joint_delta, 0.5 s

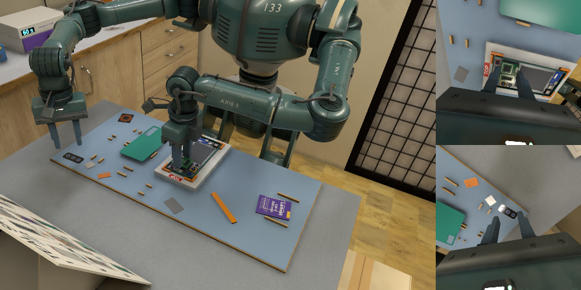R joints 78 43 -77 80 -99 93 -14, 541 -266 70, 0 0 -100, 76 -65 0, 38. L joints 76 13 -83 94 77 -94 169, 422 -12 49, -1 -1 -100, -100 0 1, 35. Torso joints 438. Base. Camera 996 342 616, -72 -33 -61, -46 88 8

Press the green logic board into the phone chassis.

L496499493500491504499495
